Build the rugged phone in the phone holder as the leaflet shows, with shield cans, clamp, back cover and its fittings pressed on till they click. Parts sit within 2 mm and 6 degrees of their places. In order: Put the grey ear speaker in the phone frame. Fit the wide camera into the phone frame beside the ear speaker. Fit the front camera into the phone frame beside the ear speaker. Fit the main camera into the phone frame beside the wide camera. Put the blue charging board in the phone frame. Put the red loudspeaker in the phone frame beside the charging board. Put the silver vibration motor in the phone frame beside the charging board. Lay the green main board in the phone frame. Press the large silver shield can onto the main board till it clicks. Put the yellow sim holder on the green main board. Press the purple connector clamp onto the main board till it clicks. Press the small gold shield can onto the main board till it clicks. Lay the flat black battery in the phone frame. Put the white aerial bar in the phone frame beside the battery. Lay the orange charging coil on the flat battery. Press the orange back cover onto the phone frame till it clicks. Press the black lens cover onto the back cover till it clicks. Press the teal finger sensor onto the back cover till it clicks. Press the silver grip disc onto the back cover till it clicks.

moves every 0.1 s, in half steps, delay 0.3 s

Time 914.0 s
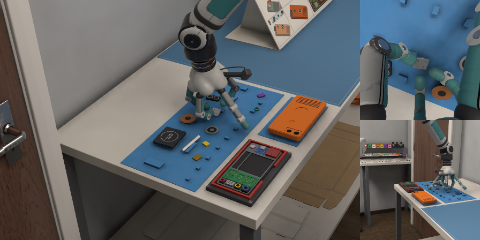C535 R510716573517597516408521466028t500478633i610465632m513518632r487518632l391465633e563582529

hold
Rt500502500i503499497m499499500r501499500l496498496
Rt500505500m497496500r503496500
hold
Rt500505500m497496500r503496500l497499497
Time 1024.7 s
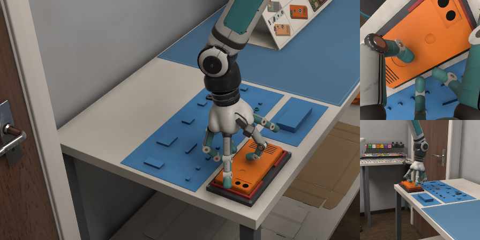C535 R521711517516598490418519554040t500472632i611464631m517523633r484523633l387463629e564564509

R524498487511500518500i501500499
R512498492507500510500
hold
hold
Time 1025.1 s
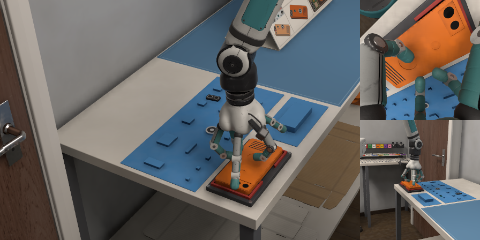C535 R525709514505600497416505555040t500472632i613463629m517523633r484523633l387463629e569557505

Ri502499498
R504500500
R507506499
R507510499499500502500
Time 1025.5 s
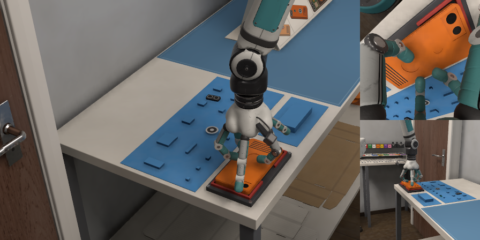C535 R526709513501600500416500555040t500472632i611464631m517523633r484523633l387463629e570555504

R504508500
R504508500
R503510499
R502514501
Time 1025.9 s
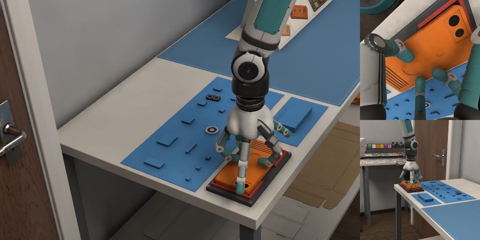C535 R526711513500600500416500555040t500472632i613463629m517523633r484523633l387463629e569556504

R502518501
R504524500
R504528500
R504534500t500500502
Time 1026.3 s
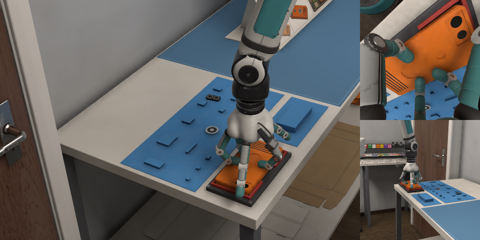C535 R526713513500600500416500555039t500472632i613463629m516522632r484522632l387463629e568558505

R504536500499500497500t500500504m500501503r500501503
R504538500r500501504
Rt500500505m500502504
Rt500500506m500502505r500502505
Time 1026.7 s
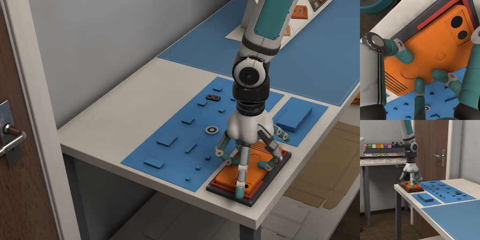C535 R526714513499600500416499555039t500472629i613463629m516522630r483522630l387463629e567559505

Rr500502506
Rt500500507m501502506
R504532500t500499507r500502506
R504506500t500499507m501503506
R505484504r500503506
R500482515
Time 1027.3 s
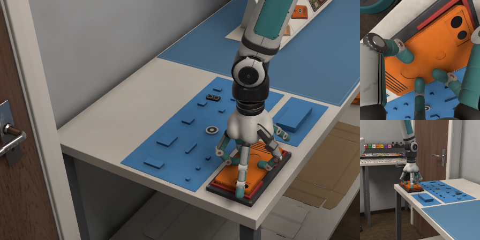C535 R526714513500600500416500554039t500472631i613463629m516522631r483522631l387463629e567559505

R496484533t500499500m500500499r500500499
R496488542499498502500t500500497m500499497r500498497
R499494526t500501496m500498497r500498496
Rm500499498
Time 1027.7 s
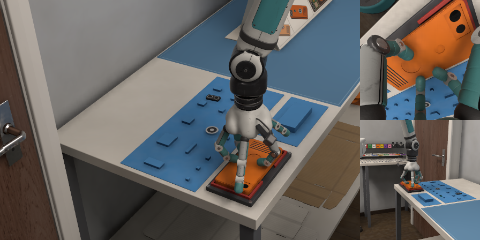C535 R525711515501600500416501555043t500471637i613463629m517524636r483525637l387463629e569557505

R501498498
R500498504
R496496524
R488494550501498498500
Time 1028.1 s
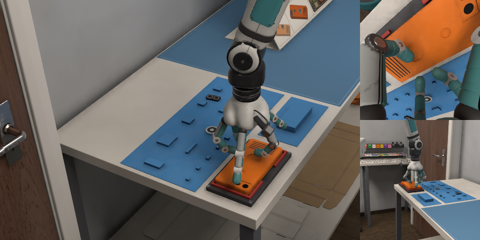C535 R525710520500600499416500554039t500472633i613463629m517523633r484522633l387463629e570556508

R481494581501496498500
R475496607502494501500
R472498624501494503500
R472500628500494500500
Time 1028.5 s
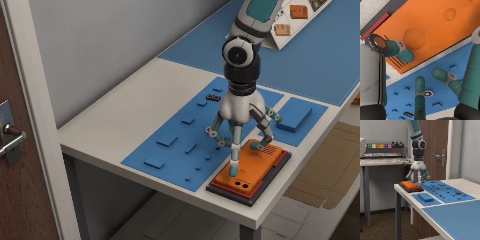C535 R523709528501600500415501553039t500472633i613463629m517523633r484522633l387463629e570557511

R472502630500494500500
R471504627502494501500
R473506622502494501500
R476508610
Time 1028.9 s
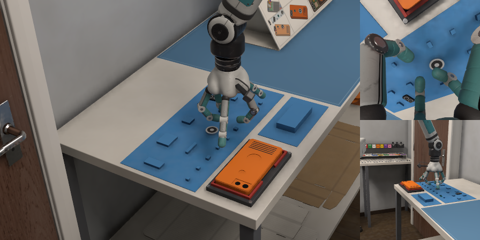C535 R516709555501600499413501549039t500472633i613463629m517523633r484522633l387463629e570564525

R480510596502496501500
R482512578502496501500
R489516554
R495516531
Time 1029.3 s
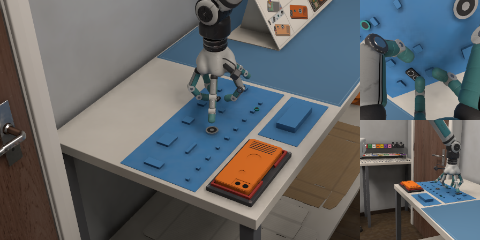C535 R510711581501600499411501545039t500472633i613463629m517523633r484522633l387463629e570576537

R500508513
hold
hold
R503504499502498501500
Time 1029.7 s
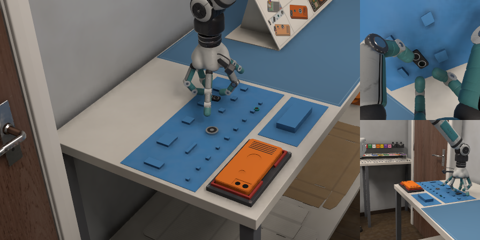C535 R508715592501600500410501544039t500472633i613463629m517523633r484522633l387463629e570587543

R503510499
R503514499
R503512499
R504510500
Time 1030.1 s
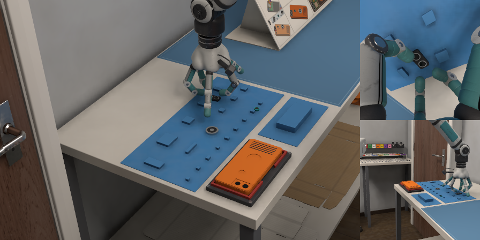C535 R508716592500600500410500543039t500472633i613463629m517523633r484522633l387463629e570587543

R504508502
R502504501
hold
hold
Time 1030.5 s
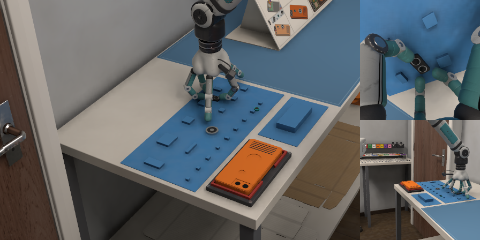C535 R508719592501600500410500543039t500472633i613463629m517523633r484522633l387463629e569590543

hold
Rt500504500m498497500r502497500
Rt500506500m497496500r503496500
Rm497496500r503496500
Rt500502500r501498500
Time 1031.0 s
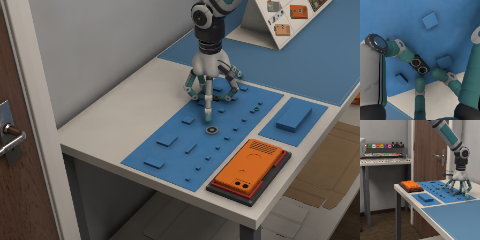C535 R508719592500600500410500543039t500473633i613463629m516523633r484522633l387463629e569590543

Rt500501498i499501501m499499498r501499498l502500502
Ri497501503l504501504
R504496500i497501503
R504488500i497501503m499499499l502501502
